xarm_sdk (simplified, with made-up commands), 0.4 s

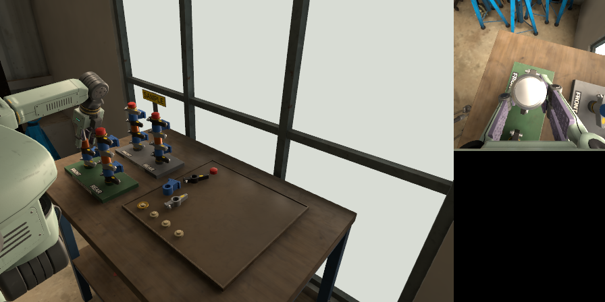R 715 358 956, 4 44 -90, 100 -10 0, 36. Base. Camera 0 -486 1443, 82 32 -47, 37 -93 2
arm.set_servo_cartesian([715.0, 357.8, 955.8, 179.9, -26.2, 84.5])
arm.set_gripper_position(253)
base.move(0.0, 0.0, 0.0)

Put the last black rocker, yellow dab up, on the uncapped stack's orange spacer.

arm.set_servo_cartesian([714.9, 357.9, 960.2, 179.8, -26.1, 84.6])
arm.set_gripper_position(290)
base.move(0.2, 0.1, 0.0)
